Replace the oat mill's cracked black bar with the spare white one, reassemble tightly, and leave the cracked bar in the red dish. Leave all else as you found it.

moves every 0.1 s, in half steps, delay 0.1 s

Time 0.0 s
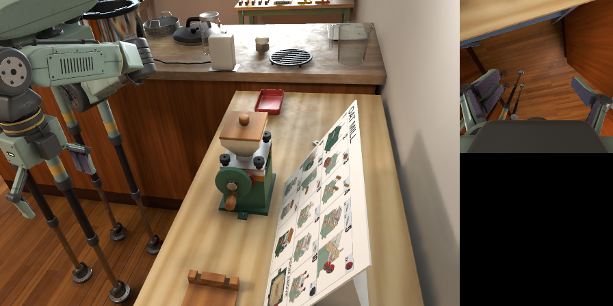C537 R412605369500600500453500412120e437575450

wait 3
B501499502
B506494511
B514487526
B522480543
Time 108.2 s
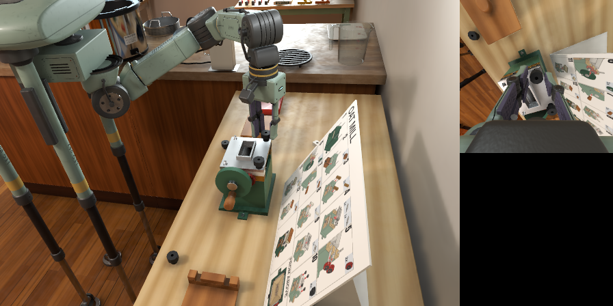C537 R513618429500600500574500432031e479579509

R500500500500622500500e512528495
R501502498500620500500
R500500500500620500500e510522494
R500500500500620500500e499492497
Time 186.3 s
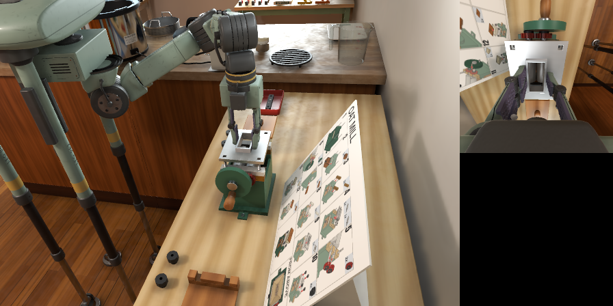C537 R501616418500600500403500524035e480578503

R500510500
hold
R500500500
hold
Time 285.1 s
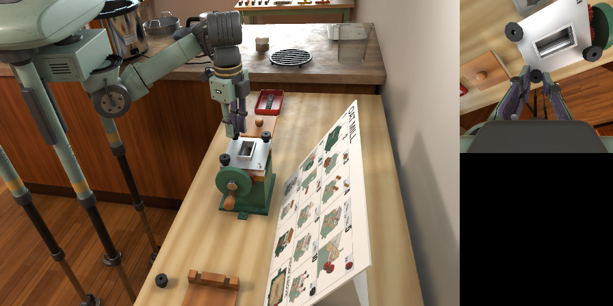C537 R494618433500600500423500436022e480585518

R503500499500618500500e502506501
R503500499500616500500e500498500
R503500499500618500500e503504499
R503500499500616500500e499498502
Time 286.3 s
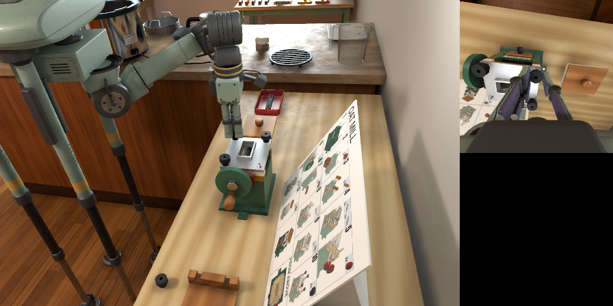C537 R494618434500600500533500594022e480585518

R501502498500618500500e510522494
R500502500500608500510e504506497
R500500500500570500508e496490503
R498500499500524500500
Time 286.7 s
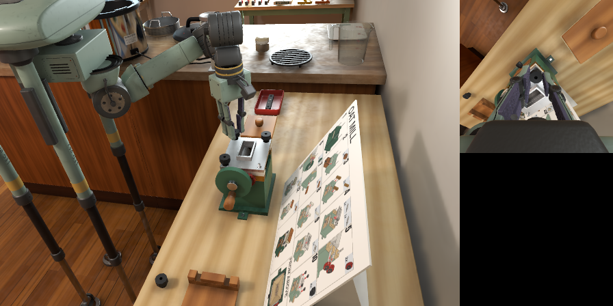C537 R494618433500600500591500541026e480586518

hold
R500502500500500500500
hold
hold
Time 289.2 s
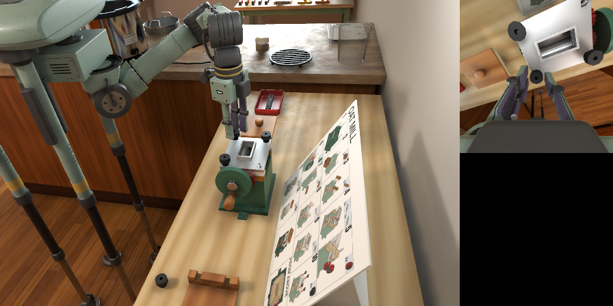C537 R494618433500600500452500412031e475577519

R500500500500382500500e499498502
R500500500500384500500e499500502
R500500500500382500500e499500502
R500500500500384500500e499500502
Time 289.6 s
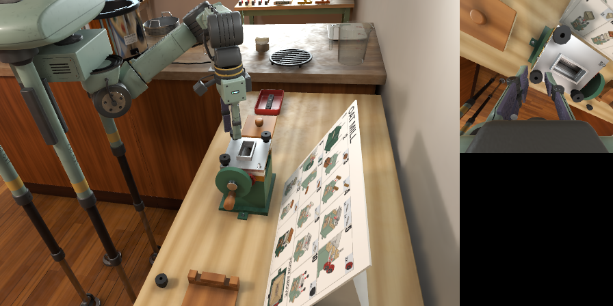C537 R494618433500600500535500406031e475576519

R500500500500386500500e496494503
R500500500500392500484e496494503
R500500500500430500500
hold
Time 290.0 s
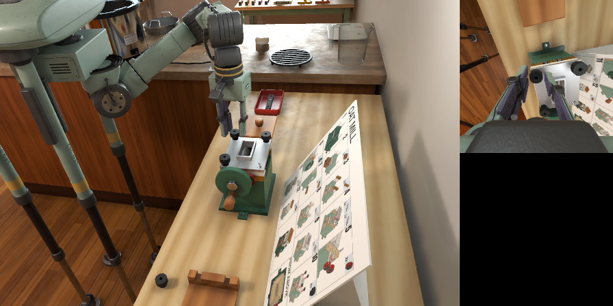C537 R494618433500600500596500471029e474575519

hold
hold
hold
R500500500500500500500
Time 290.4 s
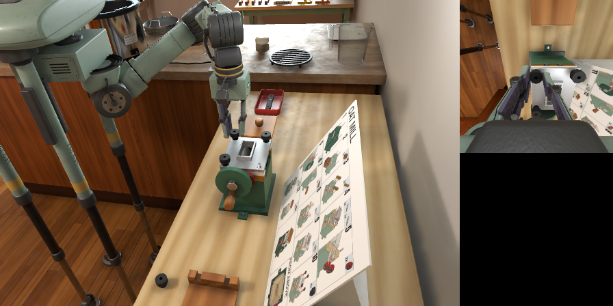C537 R494618433500600500597500475023e474575519

hold
hold
hold
R500500500500548500500
R500500500500596500500
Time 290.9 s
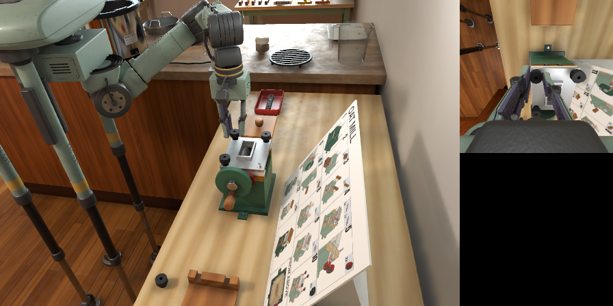C537 R494618433500600500596500472023e475577519

R500500500500616500500
R500500500500616500500e521542491
R500500500500618500500e507518499
R500500500500618500500e504508497
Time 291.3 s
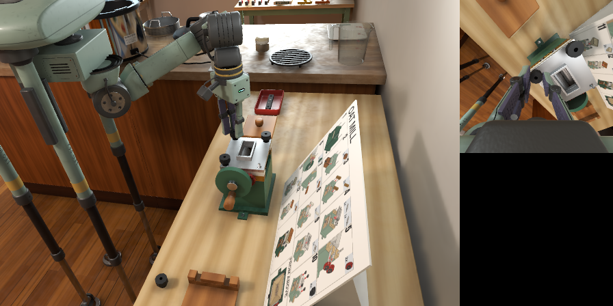C537 R494618433500600500543500410023e479585518

R500500500500618500500e499500502
R502500501500614500500e500500500
R502500501500618500500e498496504
R502500501500618500500e503506499
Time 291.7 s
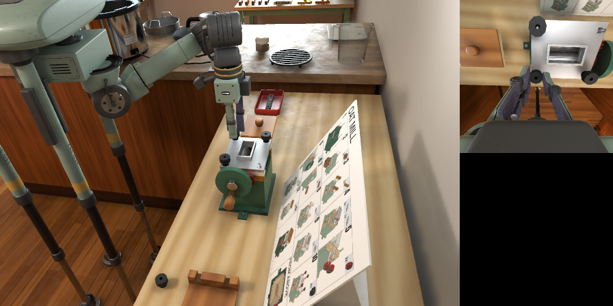C537 R494618433500600500468500405023e480585518

R502500501500618500500e500500500
R502500501500614500500e499498502
R502500501500616500500e497496501
R502500501500618500500e501502498
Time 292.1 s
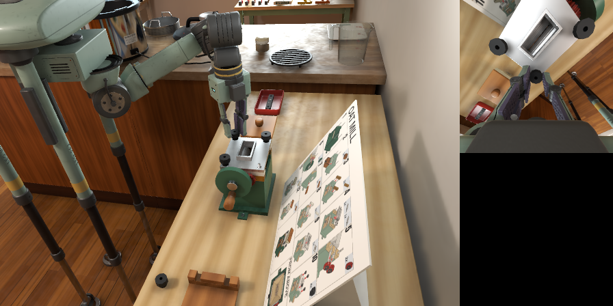C537 R494618433500600500407500463023e480585518

R503500499500616500500e500500500
R503500499500618500500e497494501
R503500499500618500500e500500500
R503500499500614500500e500500500
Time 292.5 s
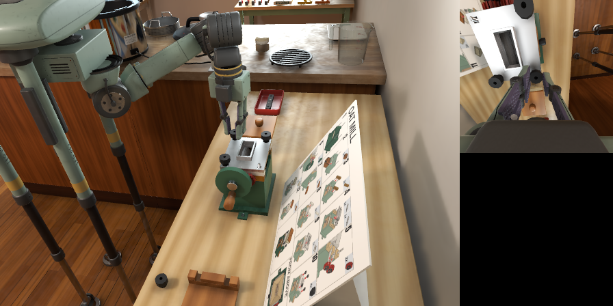C537 R494618433500600500413500549023e479585518

R503500499500618500500e503504499
R503500499500616500500e501500498
R501500498500616500500e501502498
R501500498500616500500e498494499
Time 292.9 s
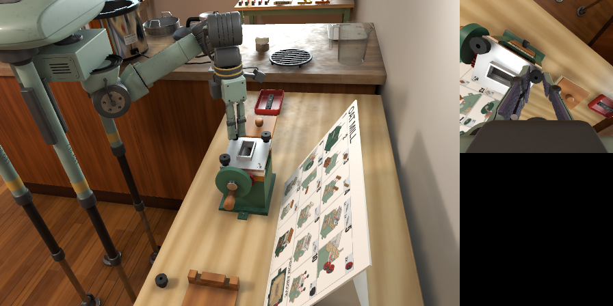C537 R494618434500600500490500600023e480585518

R501500498500618500500e502502496
R501500498500616500500e500500500
R501500498500616500500e504508497
R501500498500610500510e510522494
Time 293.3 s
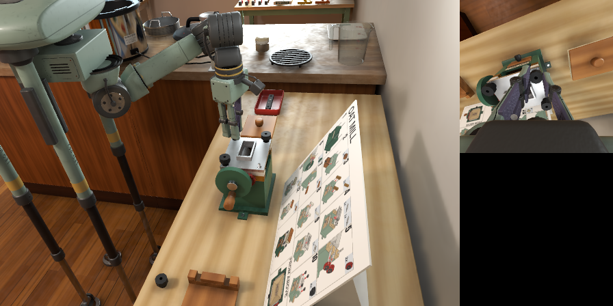C537 R494618434500600500562500579023e480585518

R500500500500568500508
hold
R500500500500504500500
hold
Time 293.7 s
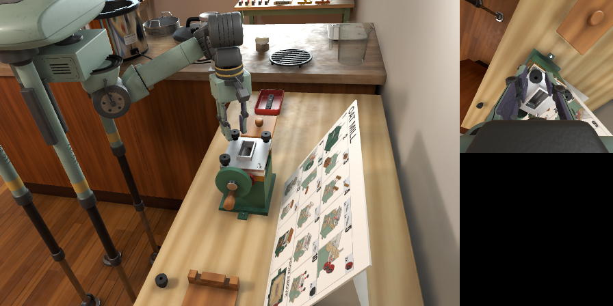C537 R494618433500600500593500537033e481589517

hold
hold
hold
hold
R500500500500450500500e490478506
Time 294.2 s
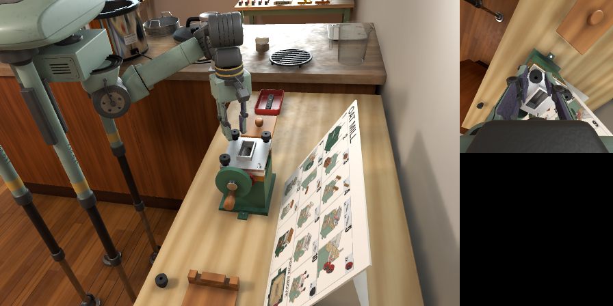C537 R494618433500600500593500537031e481589517

R498500499500400500500
R498498499500382500500e478456511
R500500500500378500500e475452512
R502500501500378500500e474450511
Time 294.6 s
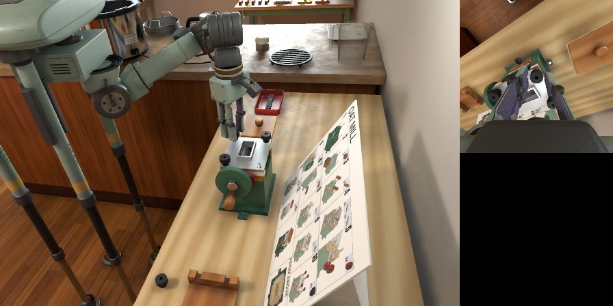C537 R494618433500600500548500588031e477580519

R500500500500380500500e488478505
R500500500500378500500e499500502
R500500500500378500500e499502502
R500498500500380500500e500500500
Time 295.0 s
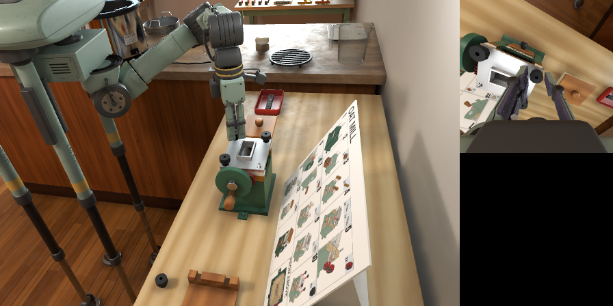C537 R494618433500600500471500596031e475577519

R500498500500378500500
R500500500500378500500e500500500
R500500500500378500500e505510498
R500502500500380500500e502504501
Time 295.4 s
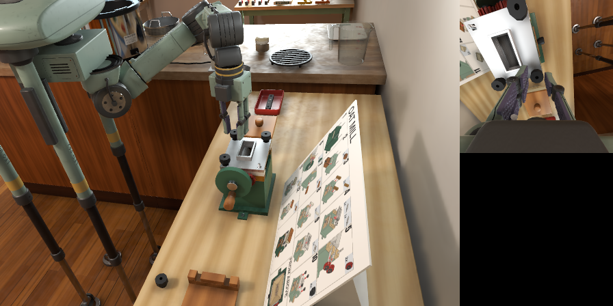C537 R494618433500600500403500526031e475577519

R500500500500382500500e500500500
R498498499500380500500e497494501
R500500500500378500500e500498500
R500500500500380500500e504508500
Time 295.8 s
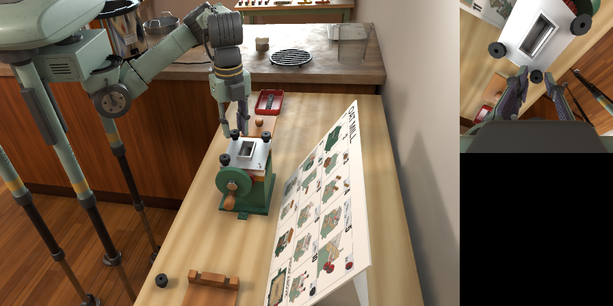C537 R494618433500600500419500441031e475576520

R500500500500380500500
R500500500500380500500e500500500
R500500500500380500500e500502500
R500502500499378502500e500502500
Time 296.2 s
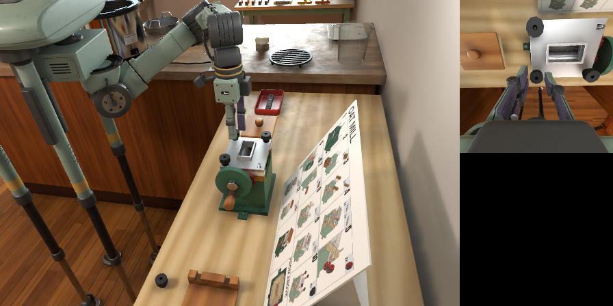C537 R494618433500600500484500401031e475576519

R502498501500378500500e503506499
R500498500500380500500e500500500
R500500500500388500483e502502501
R500500500500428500500
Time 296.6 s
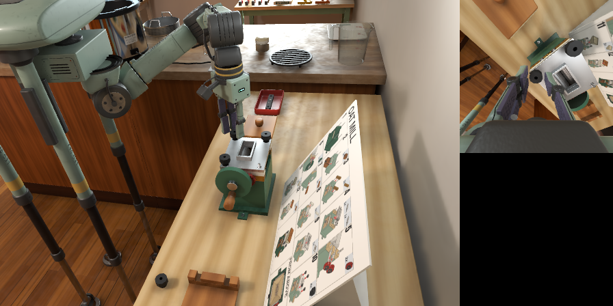C537 R494618433500600500567500426031e475576519

R500500500500474500500
hold
hold
hold
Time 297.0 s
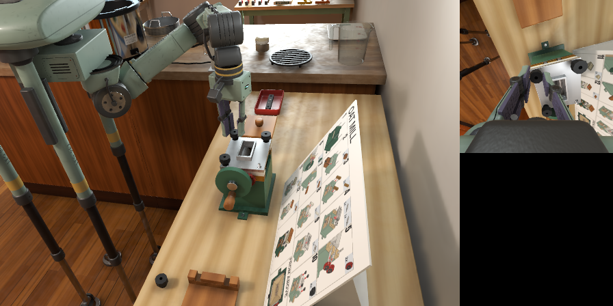C537 R494618433500600500587500452023e475576519

hold
hold
R500500500500550500500
R500500500500600500500
